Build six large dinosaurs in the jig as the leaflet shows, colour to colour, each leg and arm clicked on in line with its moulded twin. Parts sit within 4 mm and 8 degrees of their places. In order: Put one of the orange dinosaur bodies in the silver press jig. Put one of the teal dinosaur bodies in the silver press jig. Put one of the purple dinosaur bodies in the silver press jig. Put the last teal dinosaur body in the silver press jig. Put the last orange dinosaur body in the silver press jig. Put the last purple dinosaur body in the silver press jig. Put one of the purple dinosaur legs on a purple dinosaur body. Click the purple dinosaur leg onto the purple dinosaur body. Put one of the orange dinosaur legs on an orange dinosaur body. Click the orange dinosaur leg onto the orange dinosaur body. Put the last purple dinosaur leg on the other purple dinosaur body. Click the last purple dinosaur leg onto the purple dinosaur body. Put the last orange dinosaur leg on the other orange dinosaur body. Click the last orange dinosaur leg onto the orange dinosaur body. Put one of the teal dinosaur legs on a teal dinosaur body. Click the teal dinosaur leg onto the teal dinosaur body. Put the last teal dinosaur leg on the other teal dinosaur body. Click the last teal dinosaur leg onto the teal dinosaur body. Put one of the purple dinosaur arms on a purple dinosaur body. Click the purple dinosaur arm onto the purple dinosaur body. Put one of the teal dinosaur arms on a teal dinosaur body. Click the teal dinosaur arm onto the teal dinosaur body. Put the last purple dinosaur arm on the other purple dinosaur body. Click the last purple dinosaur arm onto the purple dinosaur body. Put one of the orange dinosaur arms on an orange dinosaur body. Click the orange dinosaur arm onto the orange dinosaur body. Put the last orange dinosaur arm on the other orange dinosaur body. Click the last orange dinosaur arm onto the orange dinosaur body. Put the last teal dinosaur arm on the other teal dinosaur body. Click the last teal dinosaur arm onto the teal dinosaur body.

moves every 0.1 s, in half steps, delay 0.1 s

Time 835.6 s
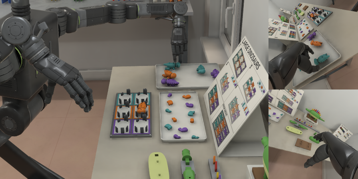C527 R452626487500600500597500475096t515488623i521606624m504606625r487607622l472604602e368622469 L541688702500600500511500599032t515486625i515421625m506457574r490460566l479461560e473634713

hold
hold
L501508497t500497500i500503500
L501518497t500495500i500505500
L501528497i500505500
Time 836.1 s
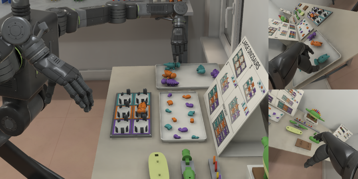C527 R452626487500600500597500475096t515488623i521606624m504606625r487607622l472604602e368622469 L541689702500600500511500599030t515485625i515422625m506457574r490460566l479461560e474634712

L499528498t500495500i500505500e504506494
L499526498t500495500i500505500e504504494
L498520501i500505500
L498514501t500495500i500505500
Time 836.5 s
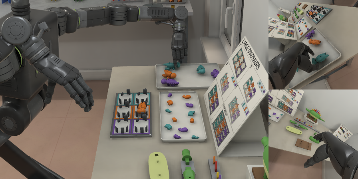C527 R452626487500600500597500475096t515488623i521606624m504606625r487607622l472604602e368622469 L541694701500600500511500599021t516478625i515429625m507457574r490460566l479461560e474636711

L498508501t500495500i500505500
Lt500495500i500505500
Lt499495500i500505500
Lt499495500i500505500
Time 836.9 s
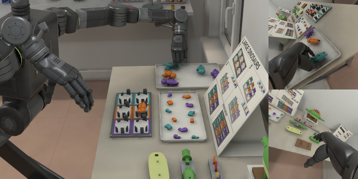C527 R452626487500600500597500475096t515488623i521606624m504606625r487607622l472604602e368622469 L541696702500600500511500599013t516474625i515434625m507457574r490460566l479461560e474636710

Lt499495500i500505500
Lt500494500i500505500
Lt501496499i501504499
Lt501492497i501508497m500500498r500500498l500499498
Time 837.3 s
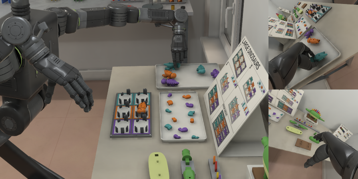C527 R452626487500600500597500475096t515488623i521606624m504606625r487607622l472604602e368622469 L541696702500600500511500599007t515470625i515438626m507457574r490460566l479461560e474636710

Lt501488496i502512496m500500497r500500497l501500497
L500496500m500500497l501500497
L500492500t501487496m500500497r500500497l501500497
L499480498m500500497r500500497
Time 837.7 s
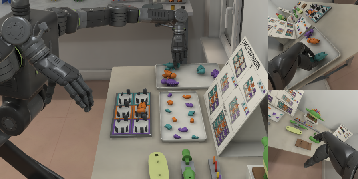C527 R452626487500600500597500475096t515488623i521606624m504606625r487607622l472604602e368622469 L541696702500600500511500599006t515469624i515439625m507457571r490460563l479461557e475636710

L497466497m500500497l500500498
L492444493500504500500t501488497i502512496m500500497r500499497l500500498
L485430482500510500500
L466446454498526501500m500500497r500499497l500499498
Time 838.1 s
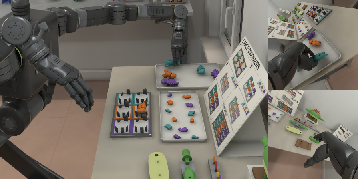C527 R452626487500600500597500475096t515488623i521606624m504606625r487607622l472604602e368622469 L540688701500600500513500599006t515468624i516439626m507456567r490460559l479461554e472632713

L444476429498542501500
L432496412500550500500e478496523
L430498409500550500500m500499498r500499499l500499499e485494516
L430498409498550501500
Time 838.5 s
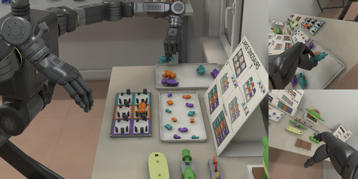C527 R452626487500600500597500475096t515488623i521606624m504606625r487607622l472604602e368622469 L530683686500600501540499592006t515468625i516439625m507456565r490459557l478460552e468631718

L429500407498552501500
L430500409499552503500r500499499l500499499
L430500409499552503500
L430498409498552501500e521502479
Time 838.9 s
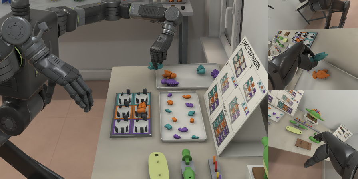C527 R452626487500600500597500475096t515488623i521606624m504606625r487607622l472604602e368622469 L516683668500600501570500572007t515468625i516439625m507455563r490458556l478458551e469632717

L430498409498552501500e527500472
L433498410498550501500e533504465
L431500410501550502500e537508457
L430500409501552502500e542510448
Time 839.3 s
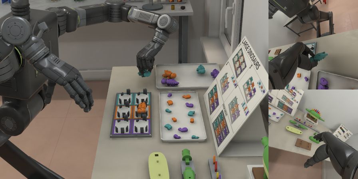C527 R452626487500600500597500475096t515488623i521606624m504606625r487607622l472604602e368622469 L504683652500600500588500547007t515468625i516439625m507455563r490458556l478458551e473632713

L431498410498552501500e544508438
L431498410498550501500e545510429
L436500417500546500500e543510426
L450512437500536500500e533512437
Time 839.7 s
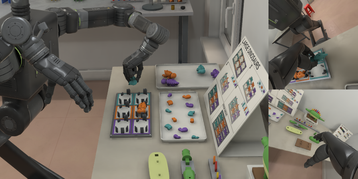C527 R452626487500600500597500475096t515488623i521606624m504606625r487607622l472604602e368622469 L490683633500600500599500512007t515468625i516439625m507455563r490458556l478458551e482634701

L469522461499524503500
L486520484
L495512498
L499504503499500498500
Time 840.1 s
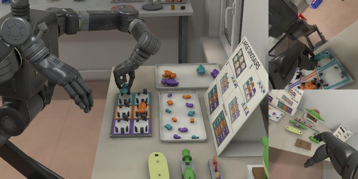C527 R452626487500600500597500475096t515488623i521606624m504606625r487607622l472604602e368622469 L482687623499600501600501493007t515468625i516439625m507455563r490458556l478458551e487637691

hold
hold
hold
hold
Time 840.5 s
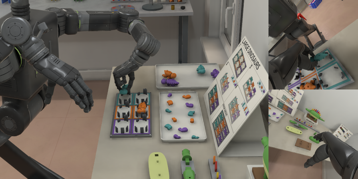C527 R452626487500600500597500475096t515488623i521606624m504606625r487607622l472604602e368622469 L482687623500600500600500493007t515468625i516439625m507455563r490458556l478458551e487637691

hold
hold
L500498504
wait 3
L504506498503494503500
L505516496507490506500
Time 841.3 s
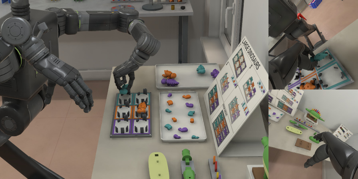C527 R452626487500600500597500475096t515488623i521606624m504606625r487607622l472604602e368622469 L482687624500600500600500493007t515468625i516439625m507455563r490458556l478458551e487637691

L503522497
L502522499501496502500
L501520502
L500518504
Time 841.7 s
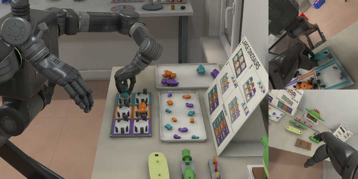C527 R452626487500600500597500475096t515488623i521606624m504606625r487607622l472604602e368622469 L483692623497600503600503498007t515469625i516439625m507455563r490458556l478458551e487640689

L500512504
L500508504
L499504503
R499498503
